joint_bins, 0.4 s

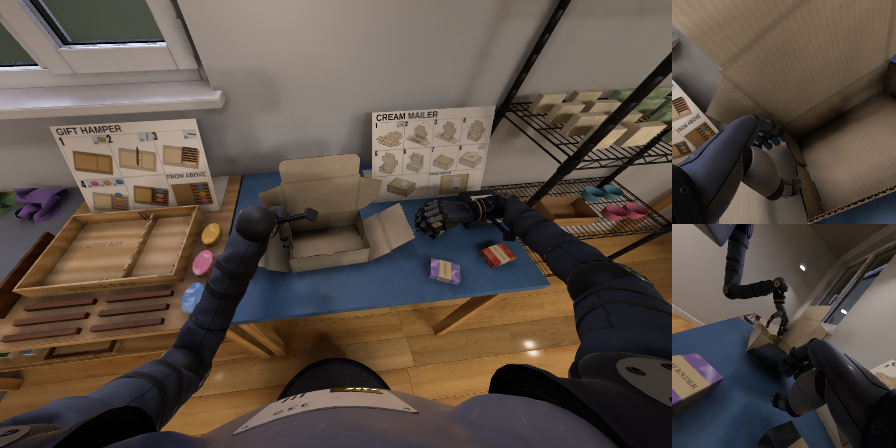R joints 42 51 -51 51 145 -89 -109, 504 -312 61, 2 64 -76, 3 76 65, 31, tips 15 24 125, 21 70 125, 4 69 126, -12 71 122, -28 73 109. L joints 19 11 -29 117 0 -96 38, 505 100 85, 2 -7 -100, -99 -11 -1, 60, tips 15 -9 124, 21 -83 126, 4 -85 126, -12 -85 121, -27 -87 110. Torso joints 666. Base. Head -5 52. Camera 121 -8 610, 61 -5 -79, -9 -100 0

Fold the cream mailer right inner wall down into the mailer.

126 128 129 134 128 133 129 83 128 128 128 128 128 128 128 128 128 128 128 128 128 128 128 128 128 128 128 128 128 128 175 128 128 128 128 127 128 128 128 128 128 128 128 128 128 128 128 128 128 128 128 128
